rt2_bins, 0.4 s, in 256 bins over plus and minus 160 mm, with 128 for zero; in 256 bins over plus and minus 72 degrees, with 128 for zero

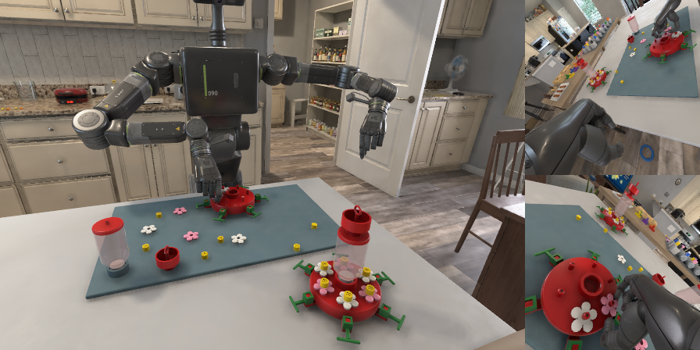R 370 -96 41, 0 0 -100, 99 13 0, 23, tips 16 22 107, 17 73 108, 6 45 65, -10 41 58, -22 41 52. L 412 413 164, 0 -1 -100, -70 71 -1, 16, tips 15 -25 125, 15 -69 125, 6 -43 74, -10 -41 65, -22 -39 60. Base. Camera 1160 -195 462, -87 29 -39, 31 95 2

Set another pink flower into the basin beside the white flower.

0 129 98 144 128 128 134 198 128 128 128 128 127 128 128 128 133 128 128 131 128 127 130 128 128 128 128 128 128 212 128 128 128 128 128 128 128 128 128 128 128 128 128 128 128 128 128 128
